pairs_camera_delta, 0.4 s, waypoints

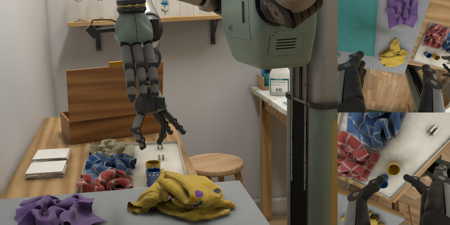R -49 81 1504, 4 98 21, 73 -17 66, 44, tips 0 -32 145, 23 95 136, 0 30 147, -23 103 129. L -66 -59 1114, 6 97 22, -22 -20 95, 126, tips 0 76 145, 23 -74 147, 0 -74 147, -23 -74 147. Base. Camera 511, -5 -98 -22

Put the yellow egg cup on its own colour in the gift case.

R: position x=+2 y=+13 z=+1 rotation rx=-0.2 ry=+0.0 rz=+0.1 grip=+1 thumb thumb_x=+0 thumb_y=+0 thumb_z=+0 index index_x=+0 index_y=+4 index_z=-4 middle middle_x=+0 middle_y=+0 middle_z=+0 ring ring_x=+0 ring_y=+0 ring_z=+0 | L: position x=+0 y=+0 z=+0 | base forward=+0 left=+0 turn_left=+0.0
